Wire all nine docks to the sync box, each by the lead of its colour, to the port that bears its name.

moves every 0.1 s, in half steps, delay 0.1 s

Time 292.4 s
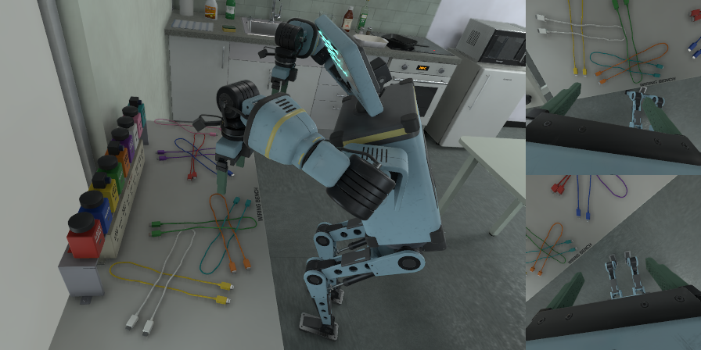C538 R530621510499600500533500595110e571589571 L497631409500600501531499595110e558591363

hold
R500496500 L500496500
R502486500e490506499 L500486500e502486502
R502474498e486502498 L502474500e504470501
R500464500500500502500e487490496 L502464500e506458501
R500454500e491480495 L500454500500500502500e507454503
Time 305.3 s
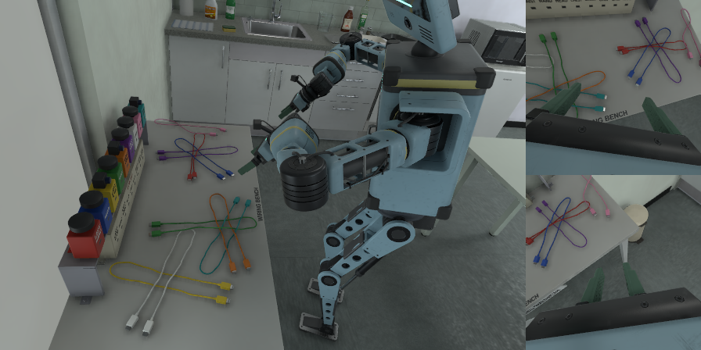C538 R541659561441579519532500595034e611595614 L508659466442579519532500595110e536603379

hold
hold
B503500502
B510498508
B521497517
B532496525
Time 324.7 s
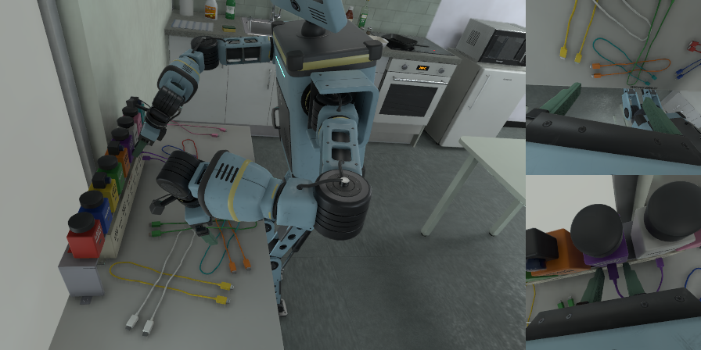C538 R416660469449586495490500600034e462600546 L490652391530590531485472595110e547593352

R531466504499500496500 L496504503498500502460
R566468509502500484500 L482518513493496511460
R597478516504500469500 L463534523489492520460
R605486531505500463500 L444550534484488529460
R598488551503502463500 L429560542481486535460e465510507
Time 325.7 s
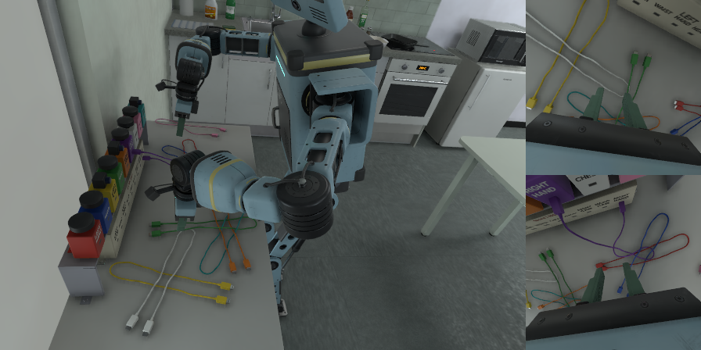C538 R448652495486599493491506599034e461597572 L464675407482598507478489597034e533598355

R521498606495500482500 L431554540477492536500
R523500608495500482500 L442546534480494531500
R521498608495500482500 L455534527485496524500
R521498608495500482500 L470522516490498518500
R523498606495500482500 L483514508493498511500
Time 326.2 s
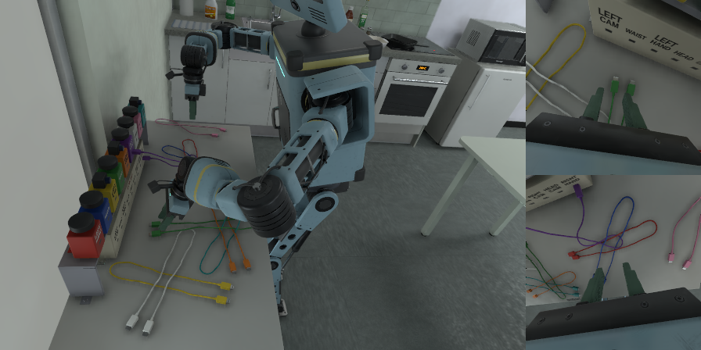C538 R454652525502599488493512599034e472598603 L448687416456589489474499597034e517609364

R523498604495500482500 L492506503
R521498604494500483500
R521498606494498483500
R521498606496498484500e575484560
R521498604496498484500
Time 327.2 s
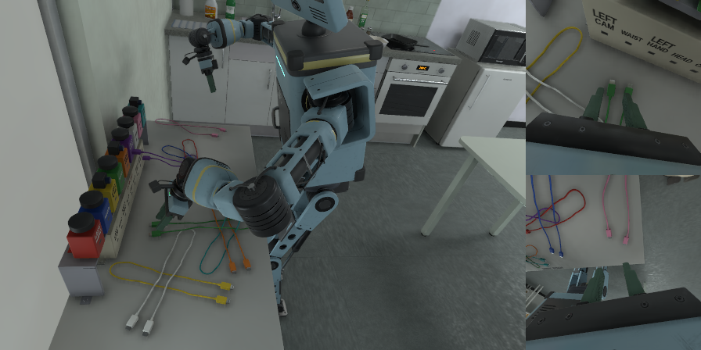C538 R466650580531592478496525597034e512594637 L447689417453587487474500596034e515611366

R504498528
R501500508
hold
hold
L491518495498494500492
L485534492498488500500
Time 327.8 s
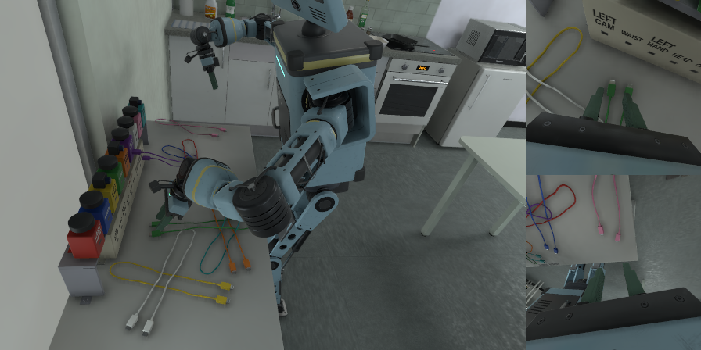C538 R468650588534591476496527596034e516593639 L447689417453587487474500596034e515611366

L487538494500490500500
R500500500 L493534497500494502500
L498530498
L500524500500498500500
L500512500
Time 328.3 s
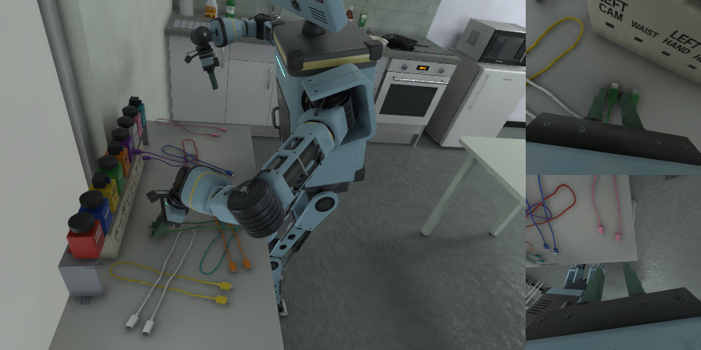C538 R468650588534591477496526596034e516593639 L444698416453587483467501594026e513617370

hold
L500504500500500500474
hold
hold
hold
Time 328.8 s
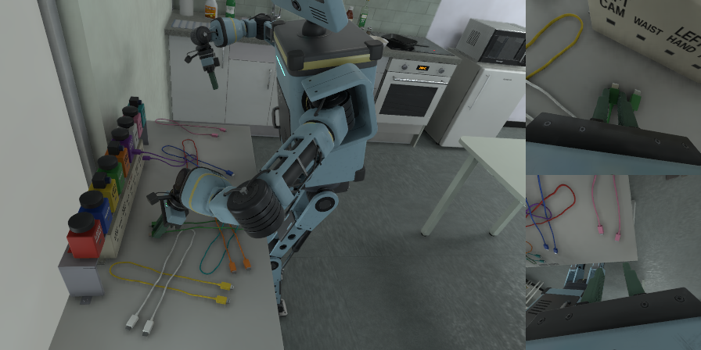C538 R468650588534591477496526596034e516593639 L444699416453587483466500594015e513617370

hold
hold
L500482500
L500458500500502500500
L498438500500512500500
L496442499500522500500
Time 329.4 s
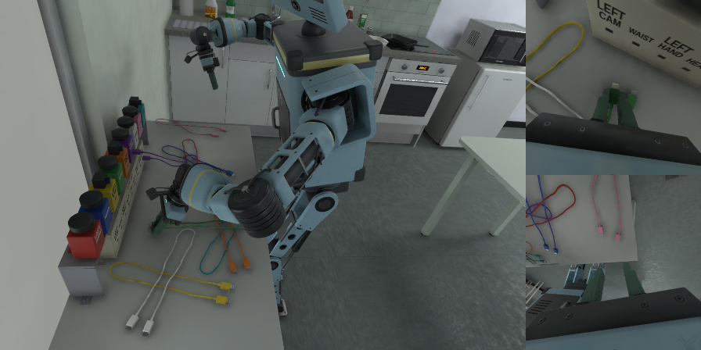C538 R468650588534591477496526596034e516593639 L444693416453587484468500595016e513615369

L477474497500528500500
L461508495500528500500
L453520495500518500500
L453516495
L465506495
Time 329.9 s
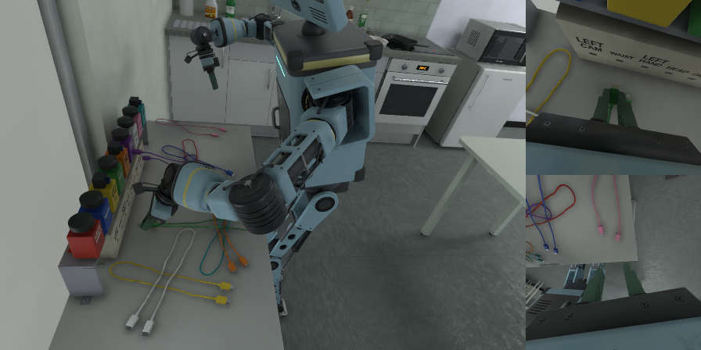C538 R468650588534591477496526596034e516593639 L436690415451587494488500599015e513611367

L479500497
L492500497
hold
hold
L500500500
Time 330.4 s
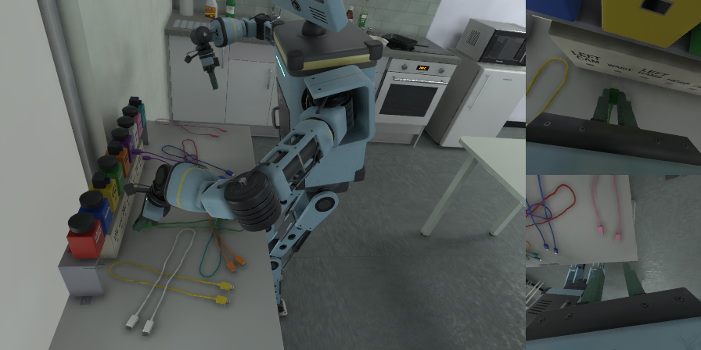C538 R468650588534591477496526596034e516593639 L432691414451587494488500599015e510611369

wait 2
L488500498500502500500
L475500497e483492510
L471500498
L473500496
L477502495
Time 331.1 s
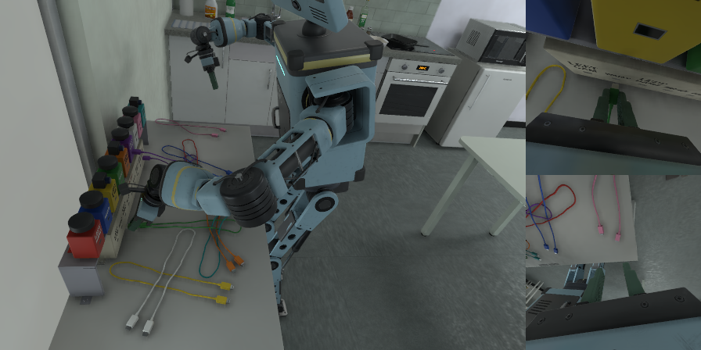C538 R468650588534591477496526596034e516593639 L427691414451587494489500599015e508610371

L477500497500500502500
L475500497501500504500
L471502496499500506500
L469502496
hold
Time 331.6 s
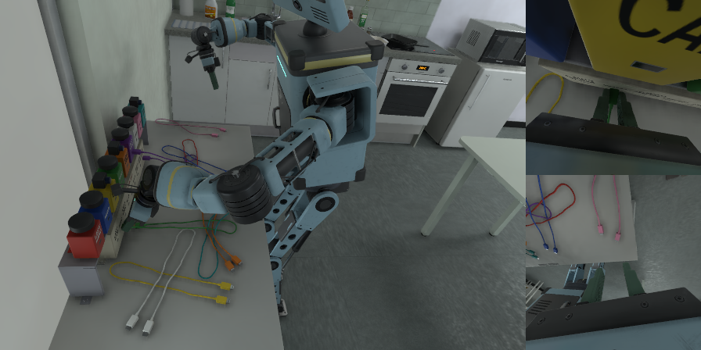C538 R468650588534591477496526596034e516593639 L424691413451587494489500599015e506611373

L473502496
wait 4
L471502496
hold
L473502498
L484500498501500506500
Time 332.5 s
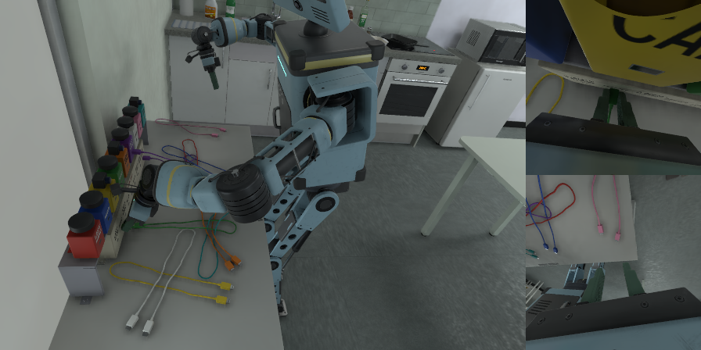C538 R469650588534591477495526596034e516593639 L424691413452587494489501599015e505611373

L494500501501500504500
L496500501
L496500501
hold
hold
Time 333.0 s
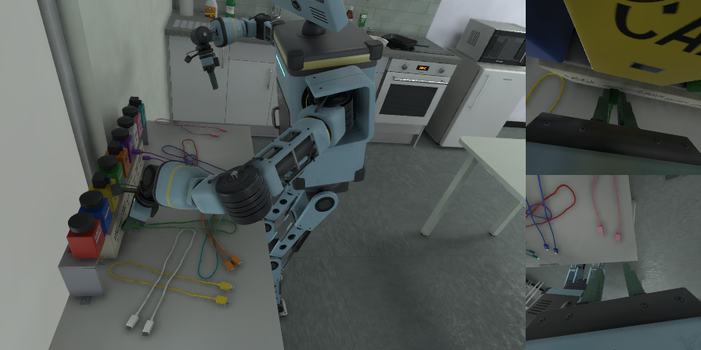C538 R468650588534591477496526596034e516593639 L424691413451587494489501599015e506611373

L496500501500500500519
hold
hold
hold
L502498502
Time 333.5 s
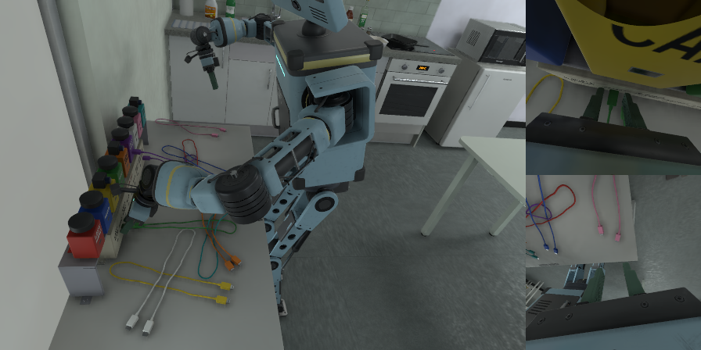C538 R468650588534591477496526596034e516593639 L423691413451587494489501599034e505611373

L510484503
L523466503
L543452504503500492500
L558452510502500484500
L542480526501498490500
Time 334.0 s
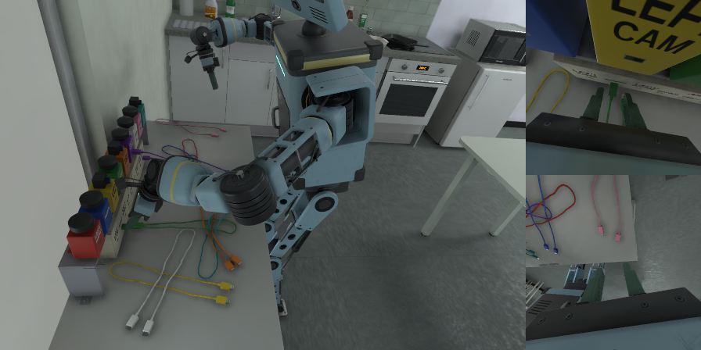C538 R468650588534591477496526596034e516593639 L429685414453588494489500599034e509607369

L516516540500496498500
L493534539499496504500
L480534529499498508500
L482524517499498508500
L489514510
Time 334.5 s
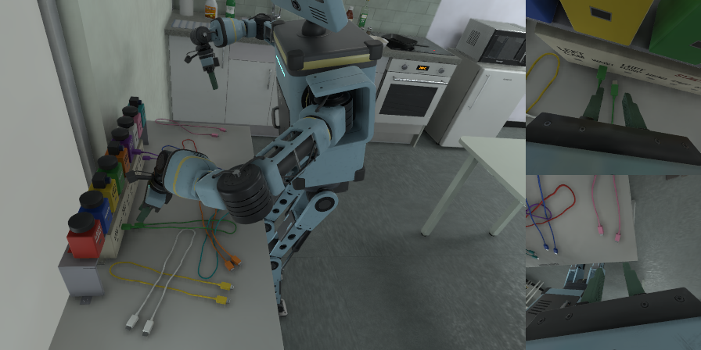C538 R468650588534591477496526596034e516593639 L432687422454588493486501599034e506610372

L495506505500500502500
L498504502500500502500
hold
hold
hold
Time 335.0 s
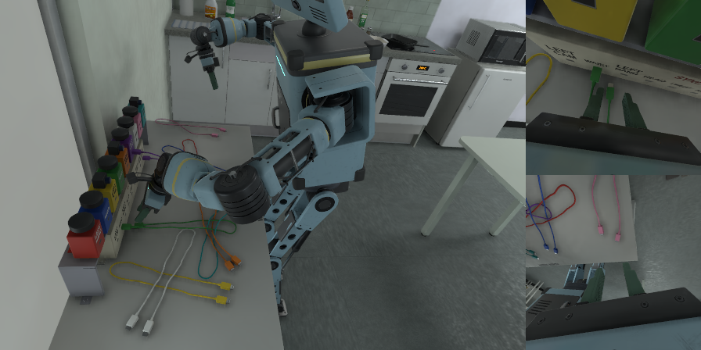C538 R468650588534591477496526596034e516593639 L430689424451587492485500599034e505612374

L497516496500490500500
L495534495500482500500
L497538496500484500500
L498532498500490500500
L500528498
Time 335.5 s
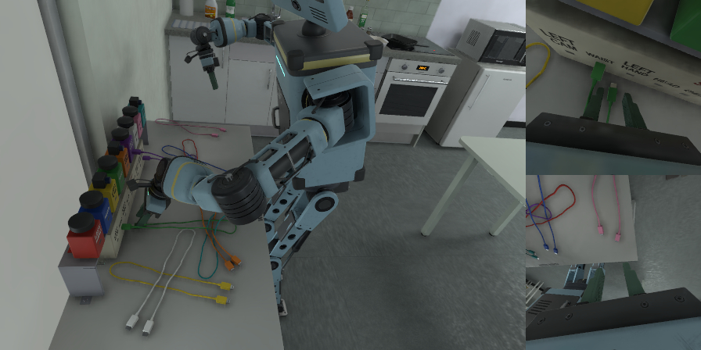C538 R468650588534591477496526596034e516593639 L430696423452587487475500597034e503616377

L500524500
L500514500
hold
hold
L500504500500500500466
hold
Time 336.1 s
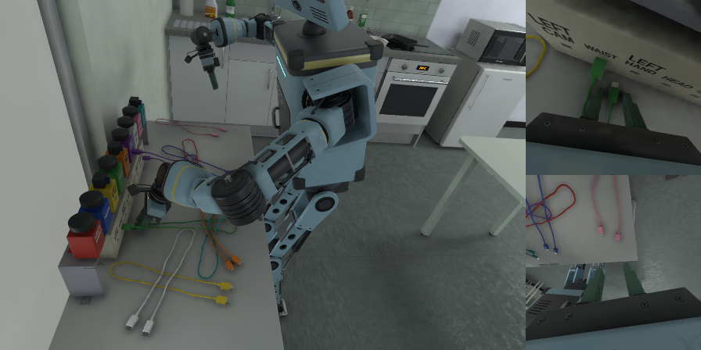C538 R468650588534591477496526596034e516593639 L430699423452587487474500597034e503618378

hold
hold
L500504498
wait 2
L500478498
L502452500
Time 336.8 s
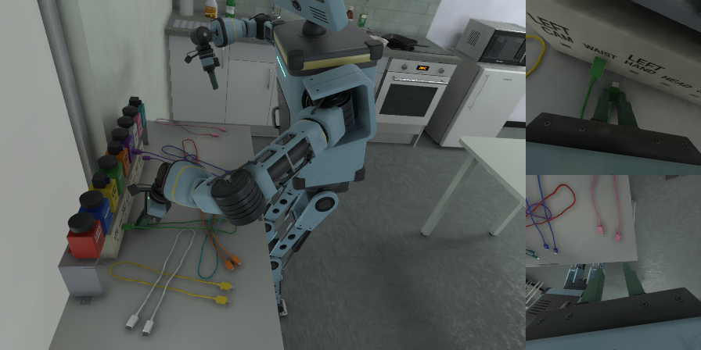C538 R468650588534591477496526596034e516593639 L430699423452587487474500597015e503618378

L509428505500502500500e501460480
L520420511500504500500
L532416524500508500500
L540414537500512500500
L546420542500514498500
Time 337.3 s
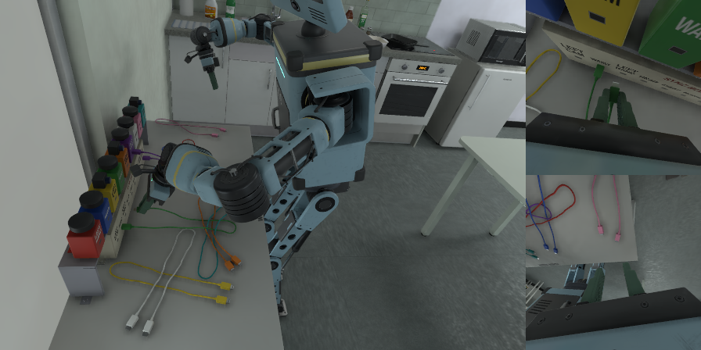C538 R468650588534591477496526596034e516594639 L434680425451587489478500597015e505609373

L544426540500512498500
L510442529500510500500
L474462514500506500500
L450482503
L447496497500502500500
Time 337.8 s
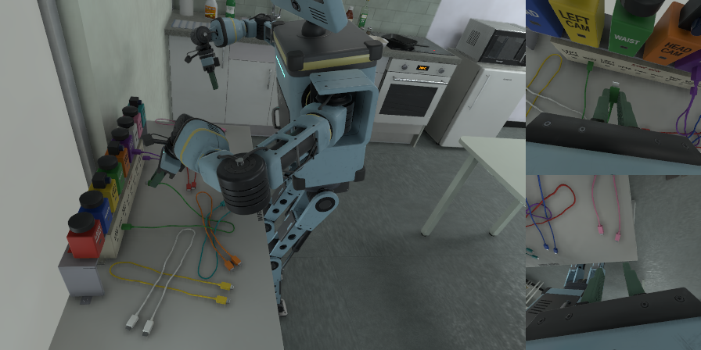C538 R468650588534591477496526596034e516594639 L440663434451587493487500599015e504601371

L459498494
L475498495
L490500497
hold
hold
